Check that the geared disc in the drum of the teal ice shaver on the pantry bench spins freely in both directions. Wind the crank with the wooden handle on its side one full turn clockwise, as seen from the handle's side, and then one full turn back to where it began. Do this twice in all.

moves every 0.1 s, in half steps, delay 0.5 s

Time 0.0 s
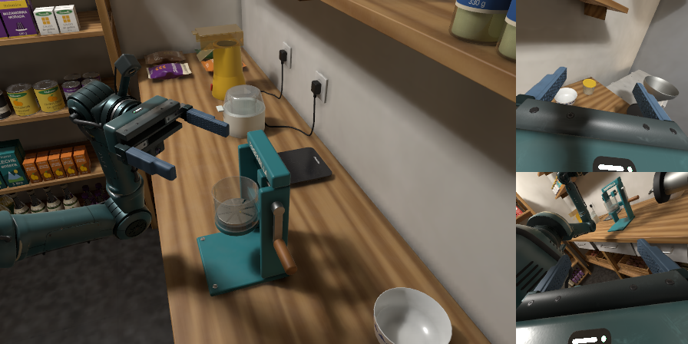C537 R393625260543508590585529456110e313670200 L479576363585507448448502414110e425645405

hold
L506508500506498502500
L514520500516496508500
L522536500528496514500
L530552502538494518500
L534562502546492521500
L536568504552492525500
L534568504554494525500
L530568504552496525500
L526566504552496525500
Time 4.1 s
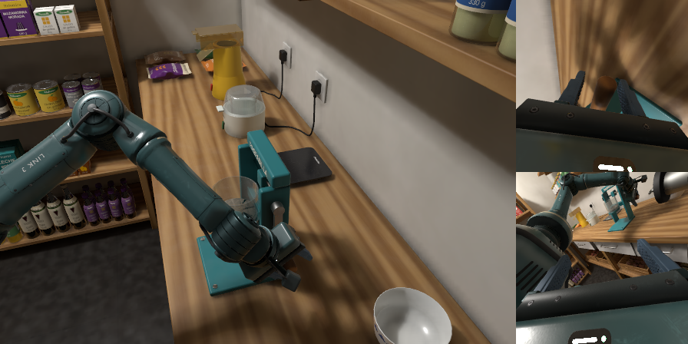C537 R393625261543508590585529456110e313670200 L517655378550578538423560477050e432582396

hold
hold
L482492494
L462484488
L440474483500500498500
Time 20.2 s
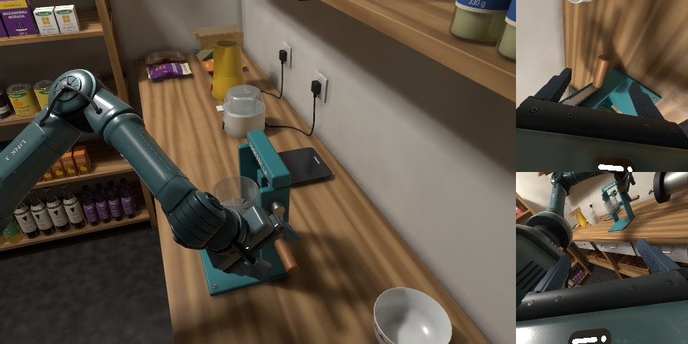C537 R393625261543508590585529456110e313670200 L503633368551577538424561478104e423572399

hold
hold
hold
hold
hold
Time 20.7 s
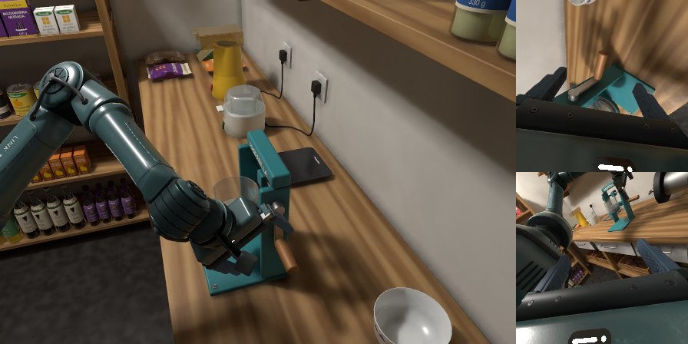C537 R393625261543508590585529456110e313670200 L500629366550578538423560478110e421570398

hold
hold
hold
hold
hold
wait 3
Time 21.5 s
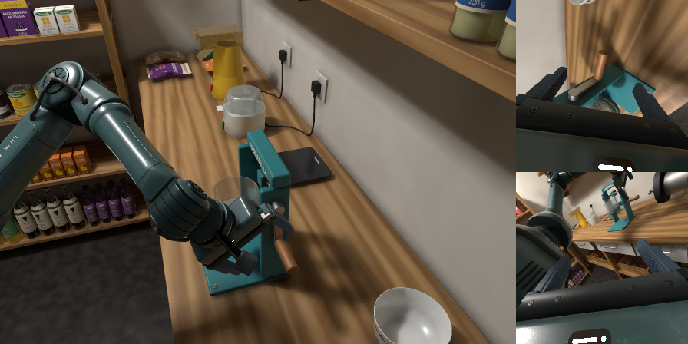C537 R393625260543508590585529456110e313670200 L500629366550578538423560478110e421570398

hold
hold
hold
hold
hold
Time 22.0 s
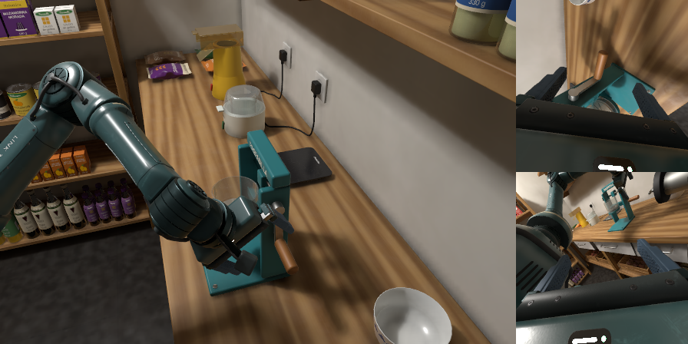C537 R393625260543508590585529456110e313670200 L500629366550578538423560478110e421570398

done
